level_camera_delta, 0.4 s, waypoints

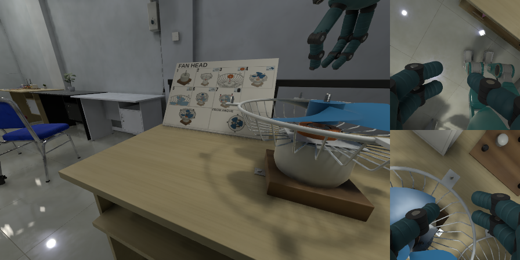R 280 -36 334, 1 97 25, 95 -9 31, 33, tips 0 -25 144, 12 25 146, -12 25 146. L -283 -100 129, 0 100 0, 99 0 13, 25, tips 0 22 145, 12 -21 146, -12 -21 146. Base. Camera 194, 0 34 94, 100 0 0

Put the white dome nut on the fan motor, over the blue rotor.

R550560590488592505506t500495501i500502500m500502500 L499501500500499499501t500499501i500500500m500500500 B500500500
